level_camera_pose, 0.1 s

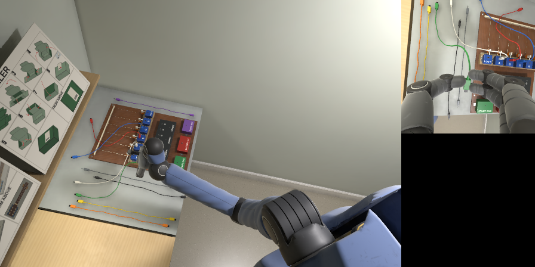R -117 1356 697, -24 95 19, 13 -16 98, 5, tips 0 -16 159, 15 9 160, -15 13 161. Base. Camera 1557, 10 83 55, 99 -12 0
R471839424476595519513484598005t500500500i500500500m500500500 B500500500

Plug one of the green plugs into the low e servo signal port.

R463836437477594525516478596000t500505498i500495498m500495498
